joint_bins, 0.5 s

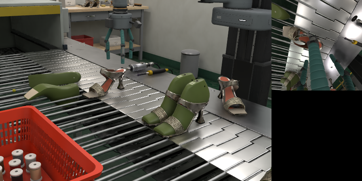R joints 36 -25 60 75 -14 54 1, 633 -174 144, -1 1 -100, -44 -90 -1, 103. Torso joints 864. Camera 1423 945 485, -58 -74 -34, -79 61 3

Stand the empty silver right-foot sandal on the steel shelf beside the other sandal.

126 132 131 119 125 134 127 205 128
